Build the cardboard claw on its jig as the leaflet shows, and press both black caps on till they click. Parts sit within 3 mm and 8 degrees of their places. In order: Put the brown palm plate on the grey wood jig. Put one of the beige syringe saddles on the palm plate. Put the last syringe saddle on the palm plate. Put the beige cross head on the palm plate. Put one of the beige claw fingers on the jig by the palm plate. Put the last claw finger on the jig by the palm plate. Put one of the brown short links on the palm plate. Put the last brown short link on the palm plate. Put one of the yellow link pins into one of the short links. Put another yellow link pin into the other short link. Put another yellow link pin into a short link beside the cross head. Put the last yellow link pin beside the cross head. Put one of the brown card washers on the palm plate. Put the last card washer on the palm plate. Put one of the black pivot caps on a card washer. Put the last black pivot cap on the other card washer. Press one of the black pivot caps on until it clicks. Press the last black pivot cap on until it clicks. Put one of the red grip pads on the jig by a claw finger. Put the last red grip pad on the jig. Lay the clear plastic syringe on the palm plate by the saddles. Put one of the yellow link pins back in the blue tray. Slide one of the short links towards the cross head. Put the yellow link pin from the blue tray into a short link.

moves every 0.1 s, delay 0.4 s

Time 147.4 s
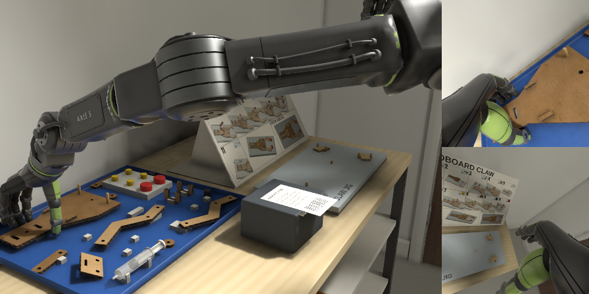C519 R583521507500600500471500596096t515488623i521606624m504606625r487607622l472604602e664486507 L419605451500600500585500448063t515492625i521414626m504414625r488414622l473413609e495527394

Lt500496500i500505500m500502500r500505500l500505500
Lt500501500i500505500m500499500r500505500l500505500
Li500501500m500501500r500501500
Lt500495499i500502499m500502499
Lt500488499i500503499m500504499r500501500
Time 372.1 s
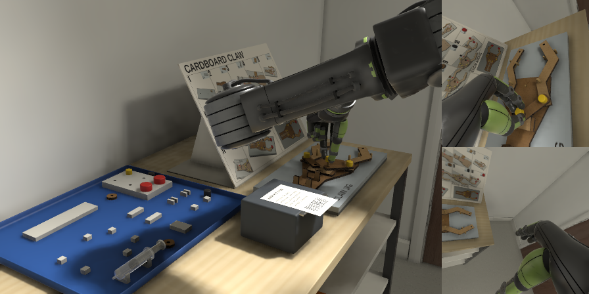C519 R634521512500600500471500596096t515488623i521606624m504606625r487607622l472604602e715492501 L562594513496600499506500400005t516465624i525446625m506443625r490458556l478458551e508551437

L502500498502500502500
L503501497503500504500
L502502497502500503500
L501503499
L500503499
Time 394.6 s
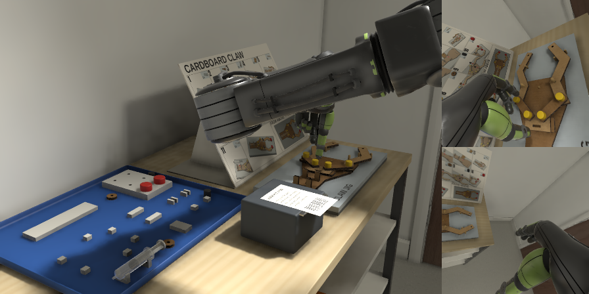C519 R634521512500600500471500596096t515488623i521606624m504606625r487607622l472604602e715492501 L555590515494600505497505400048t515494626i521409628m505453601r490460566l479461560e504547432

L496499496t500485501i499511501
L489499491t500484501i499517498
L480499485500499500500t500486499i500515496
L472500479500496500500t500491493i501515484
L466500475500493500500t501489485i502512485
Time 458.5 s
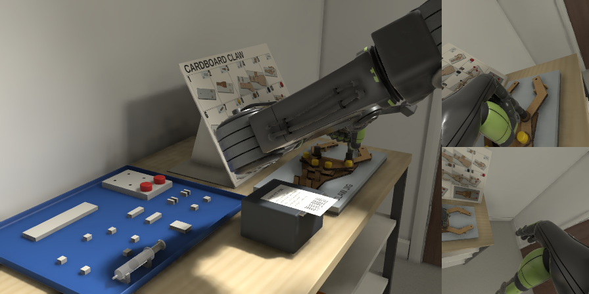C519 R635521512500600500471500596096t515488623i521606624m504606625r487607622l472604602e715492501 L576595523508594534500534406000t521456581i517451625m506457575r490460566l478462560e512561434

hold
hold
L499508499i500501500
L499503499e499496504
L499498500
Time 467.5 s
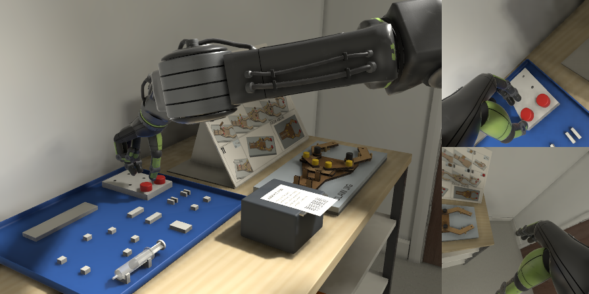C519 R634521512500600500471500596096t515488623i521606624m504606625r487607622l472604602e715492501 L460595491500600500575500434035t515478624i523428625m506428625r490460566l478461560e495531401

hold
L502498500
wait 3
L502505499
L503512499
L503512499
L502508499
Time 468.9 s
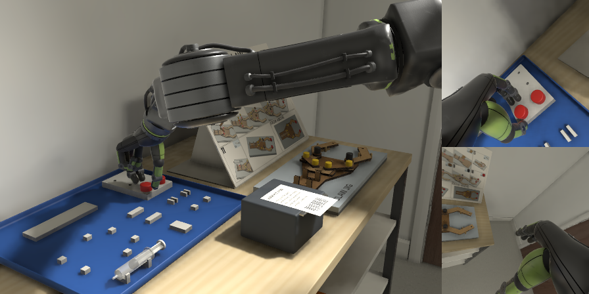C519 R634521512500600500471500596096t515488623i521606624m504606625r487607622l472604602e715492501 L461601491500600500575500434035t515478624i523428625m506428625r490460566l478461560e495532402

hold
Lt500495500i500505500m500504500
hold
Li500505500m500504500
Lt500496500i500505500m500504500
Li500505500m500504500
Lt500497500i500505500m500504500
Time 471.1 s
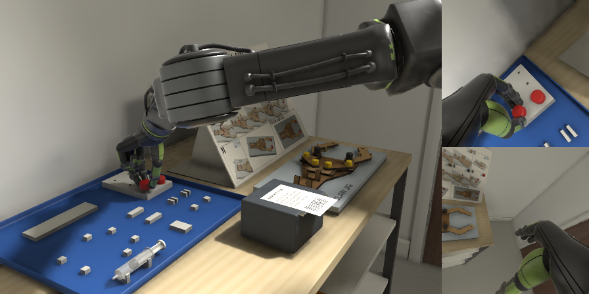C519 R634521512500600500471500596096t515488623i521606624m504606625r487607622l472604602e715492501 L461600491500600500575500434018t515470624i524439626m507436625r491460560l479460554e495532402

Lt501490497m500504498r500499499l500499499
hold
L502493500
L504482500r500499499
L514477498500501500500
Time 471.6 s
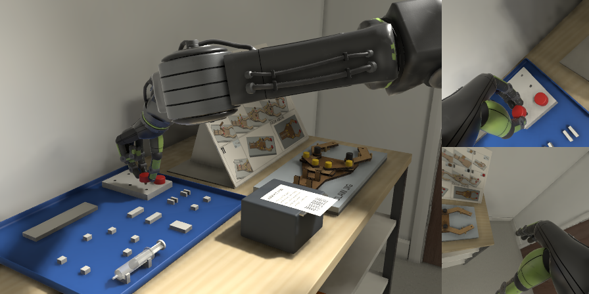C519 R634521512500600500471500596096t515488623i521606624m504606625r487607622l472604602e715492501 L461596491500600500575500434018t515470624i524439625m506437625r490459557l478459552e495531401

L531481496500504500500
L544487495500506500500
L551493494500508500500
L553496495500509500500
L553498496499509499500
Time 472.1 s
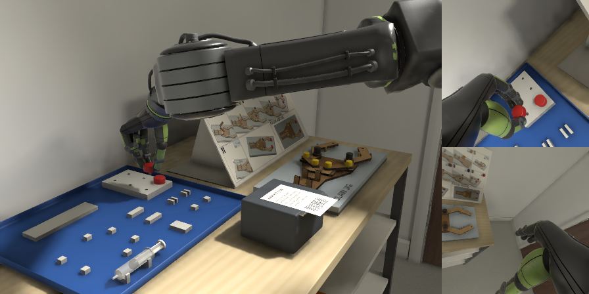C519 R634521512500600500471500596096t515488623i521606624m504606625r487607622l472604602e715492501 L465590491500600500574500433018t515470624i524439625m507436625r490458556l478458551e494529399

L554499501499509499500
L553499507500509500500
L551499513500509500500
L549499519500509499500e500517527
L547499525500509500500
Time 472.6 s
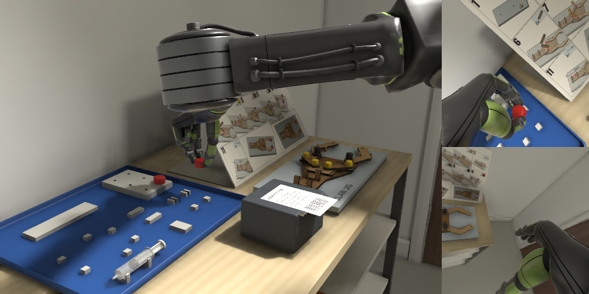C519 R634521512500600500471500596096t515488623i521606624m504606625r487607622l472604602e715492501 L493587488499600500563500422018t515470624i524439625m507436625r490458556l478458551e495525394

L543498530500509500500
L540499534500509500500
L537499537500509500500
L536499538500509500500
L536499539500509500500
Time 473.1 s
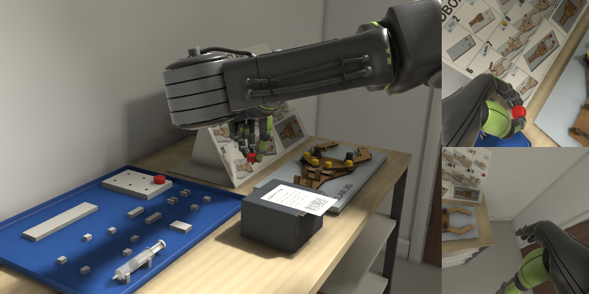C519 R634521512500600500471500596096t515488623i521606624m504606625r487607622l472604602e715492501 L520588498499600500548500413018t515470624i524439625m507436625r490458556l478458551e495534407

L536499539500509500500e519508544
L535499539501509500500
L535499538501509500500
L535499538501509500500
L535499539501509500500
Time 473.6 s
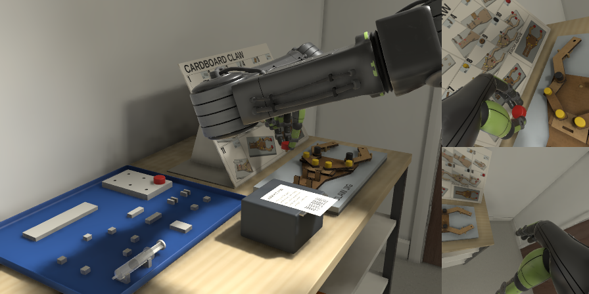C519 R634521512500600500471500596096t515488623i521606624m504606625r487607622l472604602e715492501 L541588520499600499532499405018t515470624i524439625m507436625r490458556l478458551e503545431

L535499539501509500500
L533500537501508500500
L530502534501507500500
L525505528501505500500
L519510520
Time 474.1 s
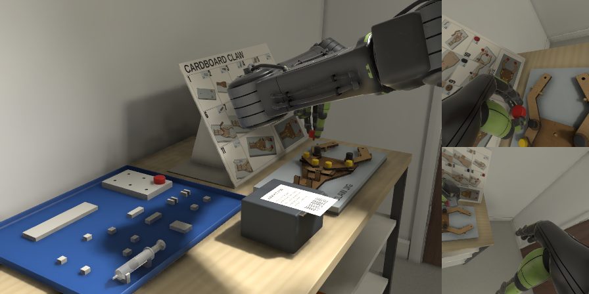C519 R634521512500600500471500596096t515488623i521606624m504606625r487607622l472604602e715492501 L560588542499600499515499401018t515470624i524439625m507436625r490458556l478458551e517548454

L511512512
L504512504e507501504
L500508500e502501501
L498503499
hold
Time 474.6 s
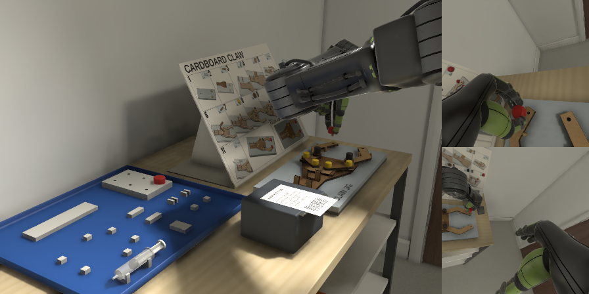C519 R635521512500600500471500596096t515488623i521606624m504606625r487607622l472604602e715492501 L575591557499600499506499400018t515470624i524439625m507436625r490458556l478458551e534548468

hold
hold
L500499498500500501500t502490498m499504499r500499500
hold
L500499498501501500500
L500499497
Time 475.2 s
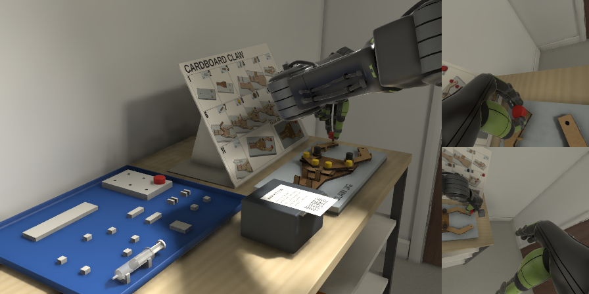C519 R635521512500600500471500596096t515488623i521606624m504606625r487607622l472604602e715492501 L575595558499600500506500400018t515470624i524439625m507436625r490458556l478458551e536549468

L499501497
L499501498501500500500
L499501499
L499501499
hold
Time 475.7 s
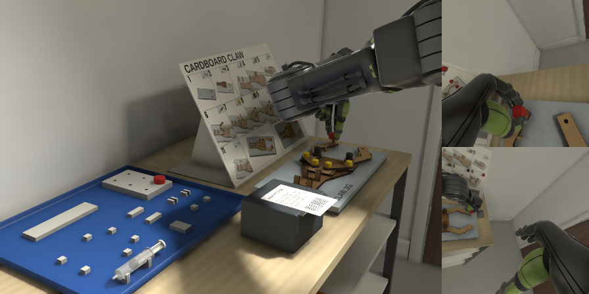C519 R635521512500600500471500596096t515488623i521606624m504606625r487607622l472604602e715492501 L575595558498600500505501400017t516470624i524439625m506437625r490457556l478458551e535549468

L500500499
hold
L500500499
hold
L500500499
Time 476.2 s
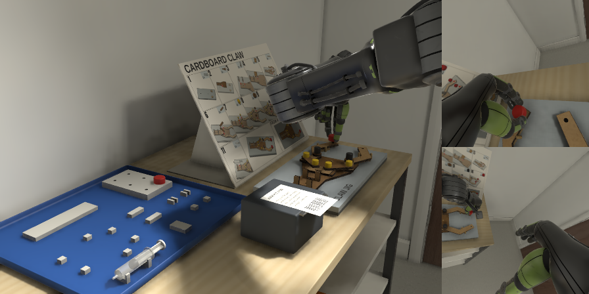C519 R635521512500600500471500596096t515488623i521606624m504606625r487607622l472604602e715492501 L575596558498600501505501400017t516470624i524439625m506437625r490457556l478458551e535550467

hold
Lt500490497
hold
hold
hold
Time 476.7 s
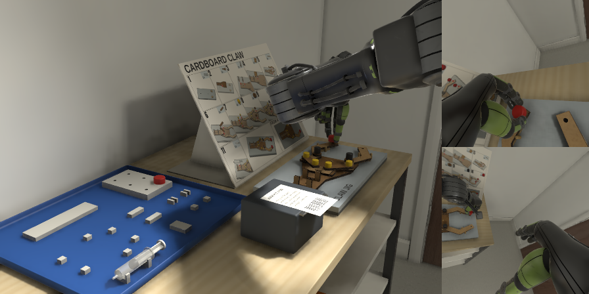C519 R635521512500600500471500596096t515488623i521606624m504606625r487607622l472604602e715492501 L575597558498600501505501400017t516470624i524439625m506437625r490457556l478458551e535550467

hold
L499499498
hold
hold
L499499499
hold
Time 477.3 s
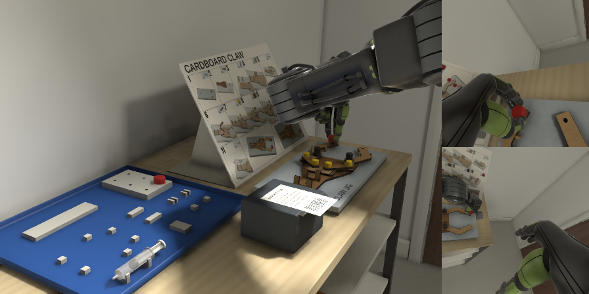C519 R635521512500600500471500596096t515488623i521606624m504606625r487607622l472604602e715492501 L575597558498600501505501400017t516470624i524439625m506437625r490457556l478458551e535550467

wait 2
L500500499
L500501499
hold
L499500498
hold
L500500499
L500500499
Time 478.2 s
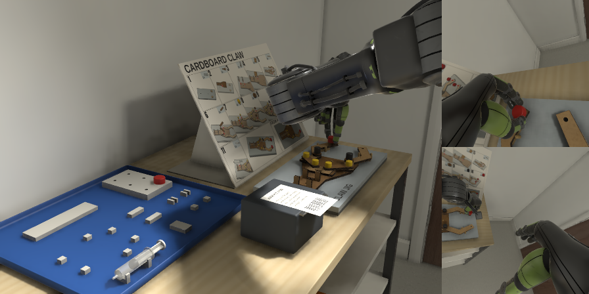C519 R635521512500600500471500596096t515488623i521606624m504606625r487607622l472604602e715492501 L575597558498600501505501400017t516470624i524439625m506437625r490457556l478458551e535550467

hold
hold
Lt500493498i499504499m500503499
Lt500497500i500501500m500501500
Lt500501500i500499500m500499500
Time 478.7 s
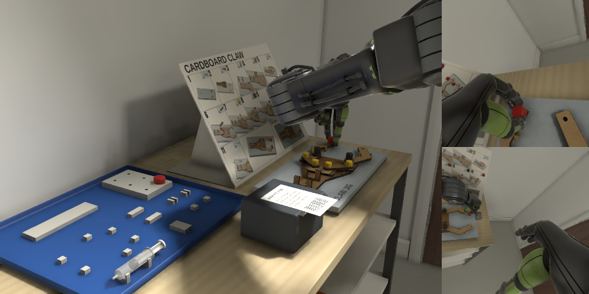C519 R635521512500600500471500596096t515488623i521606624m504606625r487607622l472604602e715492501 L575598558498600501505501400017t516470624i524439625m506436625r490457556l478458551e535551467

Lt500503500i500497500m500497500
Lt500505500i500495500m500495500
Lt500508500i500490500m500492500r500502503l501502502
Lt500505500i500492500m500495500r500503504l501503503
Lr500502507l500502505
L500499499i500499500
Lr500500504l500500503
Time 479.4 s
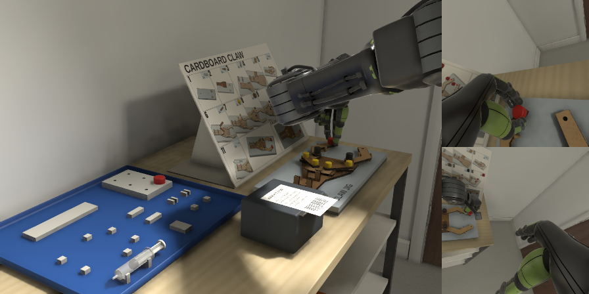C519 R635521512500600500471500596096t515488623i521606624m504606625r487607622l472604602e715492501 L575598558498600501505501400024t515473624i524436626m506433625r490457556l478458551e535551467

hold
L500497499r500500502l501500502
L500494499
L500490499l500500502
L498487498
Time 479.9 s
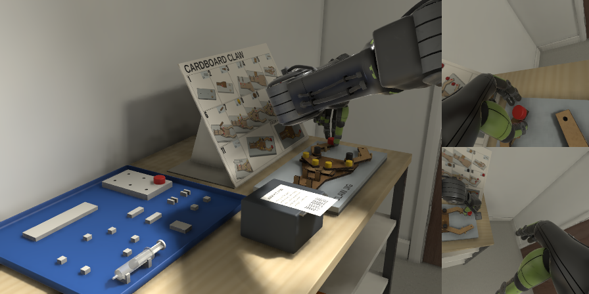C519 R635521512500600500471500596096t515488623i521606624m504606625r487607622l472604602e715492501 L575598558498600501505501400035t515478624i524428626m506428625r490460564l478461557e535551467

L495485494l500500501
L491486489
L483490480500499500500
L475494471500497499500
L470497465500494499500e468499472
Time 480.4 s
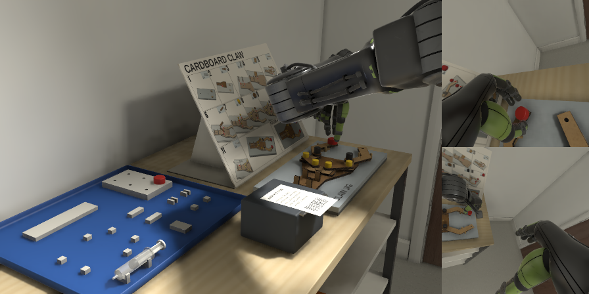C519 R635521512500600500471500596096t515488623i521606624m504606625r487607622l472604602e715492501 L575594557498600501505501400035t515479624i524428626m506428625r490460566l479461559e535549467

L467498462499493500500e468498469
L466499460499493500500e471499466
L467499461499493500500
L467499461499493500500
L467499461499492500500
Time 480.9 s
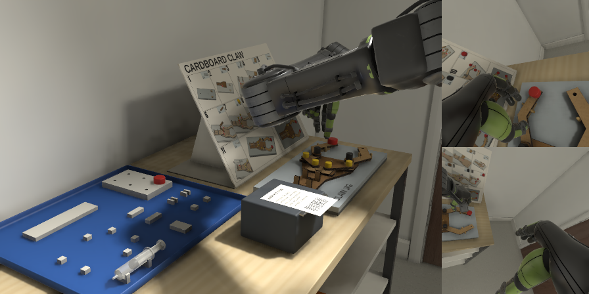C519 R635521512500600500471500596096t515488623i521606624m504606625r487607622l472604602e715492501 L564590546499600502510502401035t515479624i524428626m506428625r490460566l479461560e522549458

L467499461500492500500
L467499461499493499500
L467499462499493499500
L467499462499493500500
L466499463500493500500
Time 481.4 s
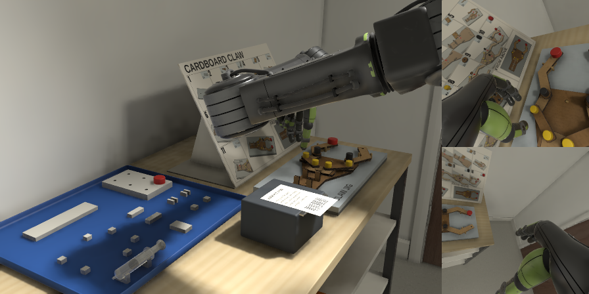C519 R634521512500600500471500596096t515488623i521606624m504606625r487607622l472604602e715492501 L545590524498600501524501403035t515479624i524428626m506428625r490460566l479461560e506547437

L465499465500493500500
L462499469499492500500
L459499473499492500500
L455499481500493500500
L452499489500493500500
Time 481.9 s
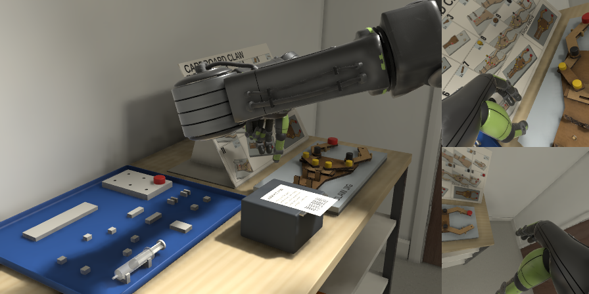C519 R634521512500600500471500596096t515488623i521606624m504606625r487607622l472604602e715492501 L526590503499600501537501407035t515479624i524428626m506428625r490460566l479461560e497540413

L451499498500492500500
L451499505500492500500
L452499511500493500500
L453500514500493501500e499506516
L457501515500494501500
